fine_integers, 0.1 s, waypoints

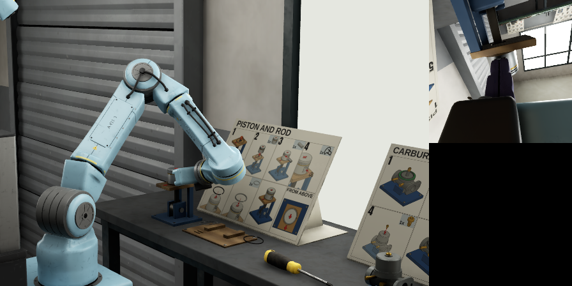R 425 1 125, 1 94 -35, -100 2 3, 0. Camera -718 -1497 563, 63 76 -18, 77 -64 1
42543,110,12456,-14465,14991,10306,7

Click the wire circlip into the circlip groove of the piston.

42521,-252,12451,-14480,14968,10336,0
